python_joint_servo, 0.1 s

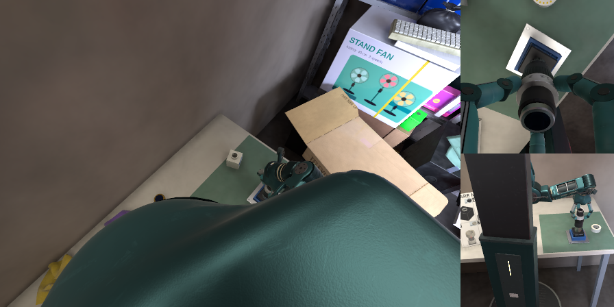R joints 83 6 102 42 -107 99, 188 -318 157, 0 0 -100, -98 -19 0, 44, tips 0 -30 151, 26 15 151, -26 15 152. Torso joints 839. Base. Camera 81 -39 915, 37 -28 -89, -61 -79 0
arm.servo_j([1.456, 0.112, 1.779, 0.734, -1.861, 1.721])
arm.gripper.move(0.044)
arm.move_thumb(0.000, -0.030, 0.151)
arm.move_index(0.026, 0.015, 0.151)
arm.move_middle(-0.026, 0.015, 0.152)
torso.move(0.839)
base.move(0.000, 0.000, 0.000)

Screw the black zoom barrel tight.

arm.servo_j([1.454, 0.071, 1.834, 0.706, -1.744, 1.879])
arm.gripper.move(0.029)
arm.move_thumb(0.000, -0.016, 0.146)
arm.move_index(0.008, 0.005, 0.143)
arm.move_middle(-0.006, 0.004, 0.143)
